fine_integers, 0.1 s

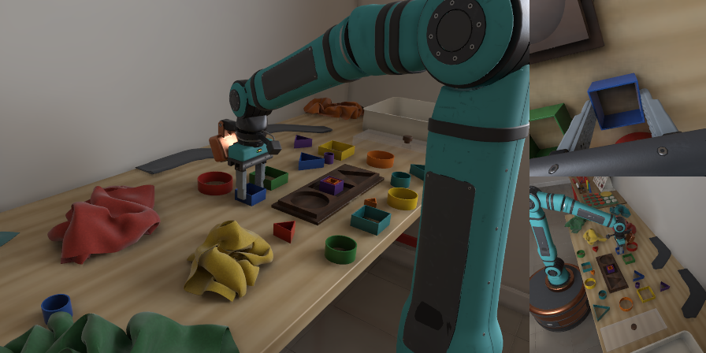R 493 -352 26, 0 0 -100, 34 94 0, 54. Camera 161 527 462, 29 -87 -39, -94 -33 3
49261,-35186,2615,-5346,-30948,-16,5354

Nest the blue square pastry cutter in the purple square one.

49258,-35198,2681,-5381,-30990,23,5124
